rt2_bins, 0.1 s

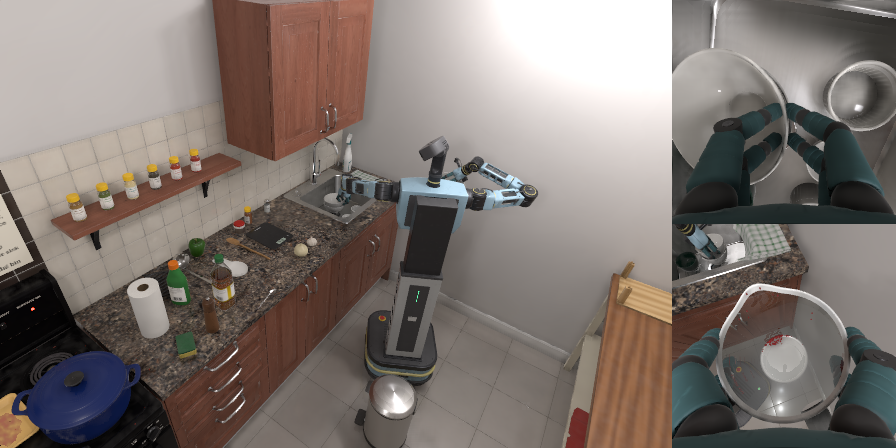R 429 -167 1167, 50 43 -75, 64 -77 -1, 112, tips 19 -67 128, 19 67 129, -19 60 133, -19 -62 132. L 623 457 833, 29 5 -96, -30 -94 -14, 0, tips 19 6 130, 19 -8 130, -19 -9 130, -19 10 130. Base. Camera -1693 381 2231, 82 4 -57, 9 -99 6

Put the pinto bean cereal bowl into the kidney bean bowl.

0 128 128 128 128 128 128 22 128 128 128 128 128 128 128 128 128 128 128 128 128 128 128 128 128 128 255 128 137 133 128 113 137 128 112 138 128 143 137 128 128 128
